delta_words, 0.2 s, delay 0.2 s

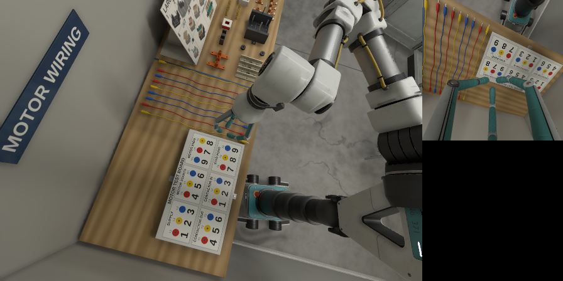R 117 575 181, -17 98 -7, -38 -13 -92, 20, tips 0 -16 200, 14 8 200, -14 8 200. Base. Camera 847, 11 96 24, 99 -12 0

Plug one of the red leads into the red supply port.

R right 51 down 24 away 25 tipaway 5 ccw 7 tipright 9t500500500i500500500m500500500 B500500500
